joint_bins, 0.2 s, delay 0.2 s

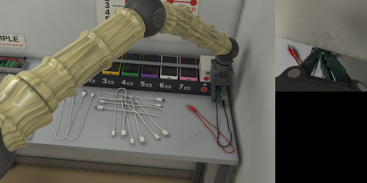R joints 104 17 -19 51 19 -53 -48, 912 -586 45, 0 0 -100, 28 -96 0, 9. Torso joints 724. Base. Camera -232 -666 974, 72 27 -64, 37 -93 3

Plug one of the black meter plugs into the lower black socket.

128 128 128 128 128 128 128 1 128 128 128 128
